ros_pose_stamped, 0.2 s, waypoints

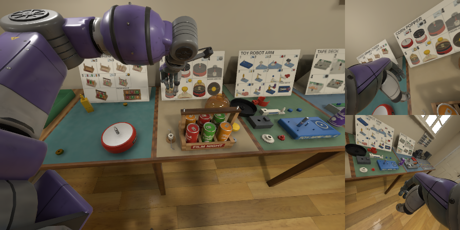R 408 -400 268, 0 0 -100, 94 -34 0, 22, tips 15 28 125, 23 65 125, 6 65 125, -10 40 66. L 544 247 224, 0 0 -100, -61 -79 0, 40, tips 15 -20 124, 24 -74 125, 6 -74 125, -10 -40 66. Base. Head 29 44. Camera 174 40 481, 63 35 -69, 49 -87 0
right_pose: {position: {x: 0.4082, y: -0.3999, z: 0.2683}, orientation: {x: 0.819, y: 0.574, z: -0.001, w: 0.000}}
right_gripper: {position: 0.0216}
right_thumb: {thumb_x: 0.0152, thumb_y: 0.0284, thumb_z: 0.1246}
right_index: {index_x: 0.0234, index_y: 0.0650, index_z: 0.1253}
right_middle: {middle_x: 0.0064, middle_y: 0.0651, middle_z: 0.1253}
right_ring: {ring_x: -0.0099, ring_y: 0.0399, ring_z: 0.0657}
left_pose: {position: {x: 0.5439, y: 0.2467, z: 0.2237}, orientation: {x: -0.946, y: 0.325, z: 0.001, w: 0.002}}
left_gripper: {position: 0.0397}
left_thumb: {thumb_x: 0.0150, thumb_y: -0.0197, thumb_z: 0.1242}
left_index: {index_x: 0.0237, index_y: -0.0744, index_z: 0.1253}
left_middle: {middle_x: 0.0065, middle_y: -0.0742, middle_z: 0.1254}
left_ring: {ring_x: -0.0097, ring_y: -0.0404, ring_z: 0.0657}
base: {forward: 0.0000, left: 0.0000, turn_left: 0.000}
head: {pan: 0.507, tilt: 0.766}

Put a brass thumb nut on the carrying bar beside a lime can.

right_pose: {position: {x: 0.4082, y: -0.3998, z: 0.2682}, orientation: {x: 0.819, y: 0.574, z: -0.001, w: 0.001}}
right_thumb: {thumb_x: 0.0151, thumb_y: 0.0285, thumb_z: 0.1246}
right_index: {index_x: 0.0235, index_y: 0.0658, index_z: 0.1258}
right_middle: {middle_x: 0.0064, middle_y: 0.0648, middle_z: 0.1252}
right_ring: {ring_x: -0.0099, ring_y: 0.0399, ring_z: 0.0658}
left_pose: {position: {x: 0.5427, y: 0.3023, z: 0.2237}, orientation: {x: -0.963, y: 0.270, z: 0.005, w: 0.005}}
left_gripper: {position: 0.0395}
left_thumb: {thumb_x: 0.0151, thumb_y: -0.0194, thumb_z: 0.1242}
left_index: {index_x: 0.0237, index_y: -0.0739, index_z: 0.1253}
left_middle: {middle_x: 0.0065, middle_y: -0.0743, middle_z: 0.1254}
left_ring: {ring_x: -0.0097, ring_y: -0.0404, ring_z: 0.0658}
base: {forward: 0.0000, left: 0.0001, turn_left: 0.000}
